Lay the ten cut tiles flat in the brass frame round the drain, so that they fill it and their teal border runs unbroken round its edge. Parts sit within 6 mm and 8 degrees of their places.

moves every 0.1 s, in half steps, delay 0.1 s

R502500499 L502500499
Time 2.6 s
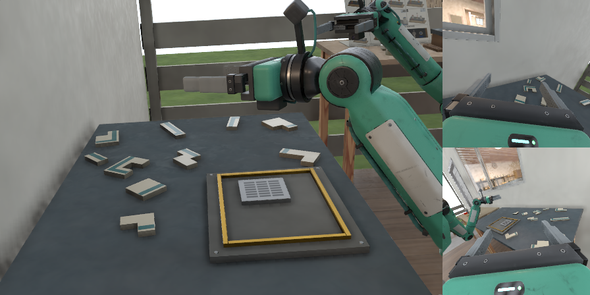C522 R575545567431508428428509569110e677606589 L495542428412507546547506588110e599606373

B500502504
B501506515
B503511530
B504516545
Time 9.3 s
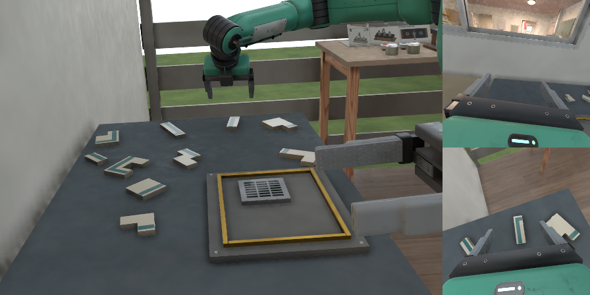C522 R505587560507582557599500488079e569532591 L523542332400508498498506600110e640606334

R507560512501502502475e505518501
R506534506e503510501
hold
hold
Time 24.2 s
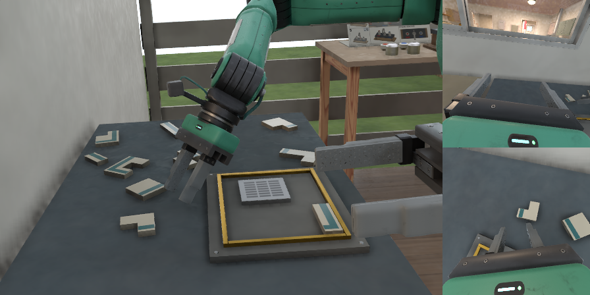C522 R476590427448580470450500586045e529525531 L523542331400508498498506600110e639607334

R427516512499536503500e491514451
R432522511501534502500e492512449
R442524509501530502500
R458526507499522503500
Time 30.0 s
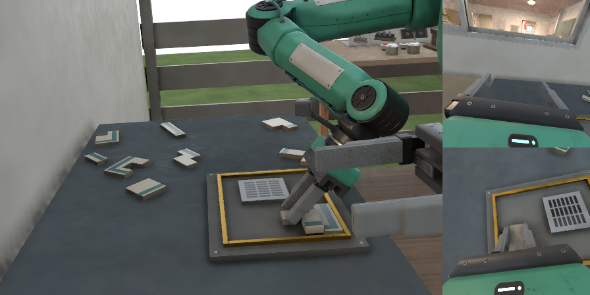C522 R524598420438578497495500600028e528533506 L523542331400508498498506600110e640606334

R502510499
R502508499
R501504502
R501502502
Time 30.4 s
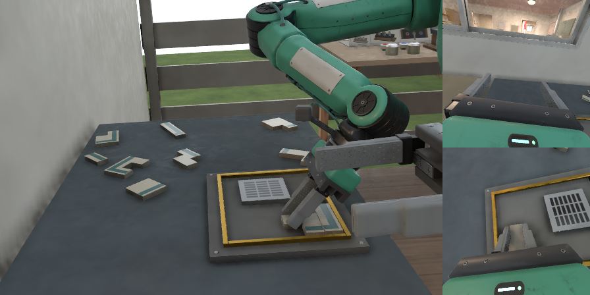C522 R524599419438578497495500600028e528535505 L523542331400508498498506600110e640606334

hold
hold
R501502502500500500527
hold
hold
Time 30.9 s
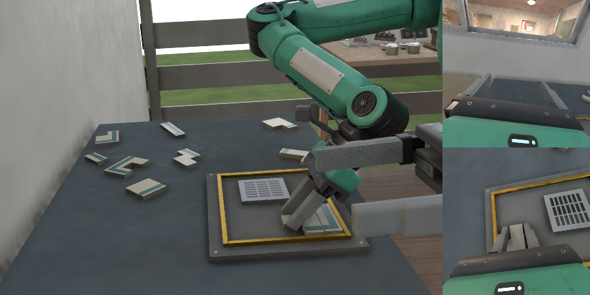C522 R524600420438578497495500600046e528535505 L523542331400508498498506600110e640606334

hold
R503492501
R503476501
R494464506500502500500
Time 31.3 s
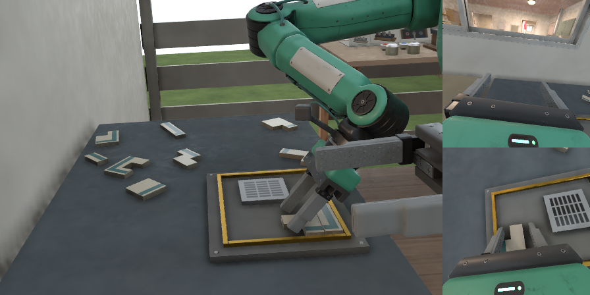C522 R524598419438578497495500600055e528534505 L523542331400508498498506600110e640606334

R478460518500508500500
R460468531500516500500
R442480543500522500500
R430488550499526498500e500486535
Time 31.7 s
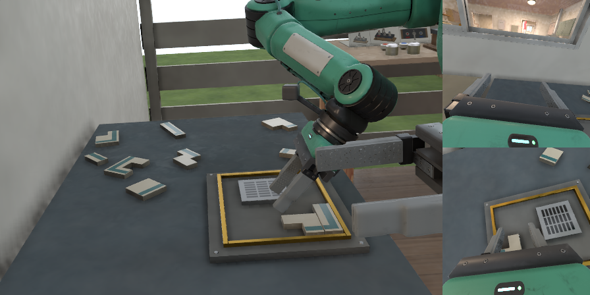C522 R516591425438579503506500600055e527530511 L523542331400508498498506600110e640606334

R423492554499528498500
R418492557500530500500
R419494559500530500500
R419496559500530500500
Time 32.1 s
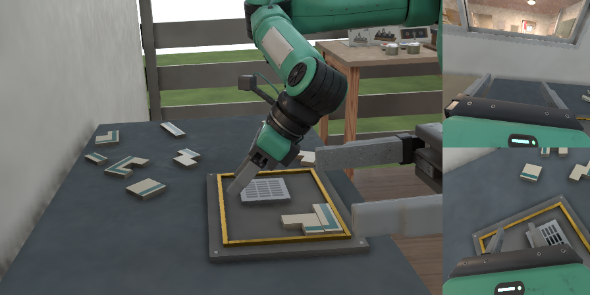C522 R501589435441579515525500597055e527529516 L523542331400508498498506600110e640606334

R420500556499530498500
R418502557499530498500
R418504557500530500500
R419510559500530500500
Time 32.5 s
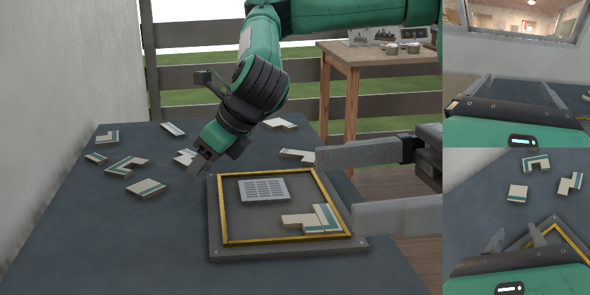C522 R481589448447580529548500588055e528530522 L523542331400508498498506600110e640606334

R419516559500530500500
R423522554500528500500e500506493
R430524547500524500500
R446524538498520501500
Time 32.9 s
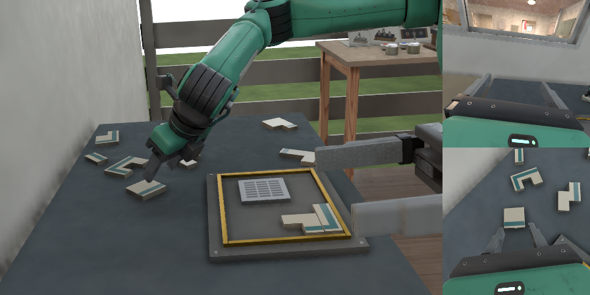C522 R466593459454581538563500577055e528531521 L523542331400508498498506600110e640606334

R465524526498514501500
R479518515
R493508507500502500500
hold
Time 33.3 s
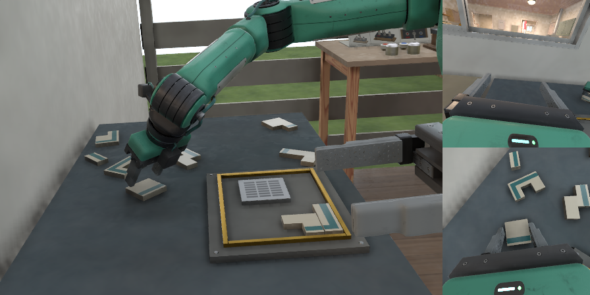C522 R458598463458581541570500572055e528534518 L523542331400508498498506600110e639607333

R503500501
hold
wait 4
R503504501500500500520
R503506501
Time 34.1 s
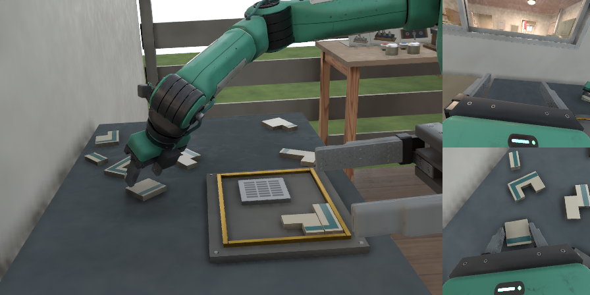C522 R458598463458581541570500571055e528534518 L523542331400508498498506600110e639607333

R503510501
R501514502
R501522502
R503524501
